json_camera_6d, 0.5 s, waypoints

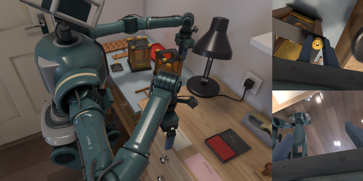R 83 138 693, 0 75 66, 30 63 -72, 110. L 259 -195 1173, 0 75 66, 46 58 -67, 22. Base. Camera 1597, 0 -75 -67
{"right": {"position": [0.083, 0.138, 0.693], "rotation": [0.954, -0.196, 0.225, 0.299, 0.631, -0.716], "gripper": 0.110}, "left": {"position": [0.259, -0.195, 1.173], "rotation": [0.887, -0.308, 0.344, 0.462, 0.585, -0.667], "gripper": 0.022}, "base": [0.000, 0.000, 0.000]}

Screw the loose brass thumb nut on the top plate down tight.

{"right": {"position": [0.083, 0.138, 0.693], "rotation": [0.954, -0.196, 0.225, 0.299, 0.631, -0.716], "gripper": 0.110}, "left": {"position": [0.258, -0.196, 1.172], "rotation": [0.737, 0.448, -0.506, -0.676, 0.490, -0.551], "gripper": 0.018}, "base": [0.000, 0.000, 0.000]}
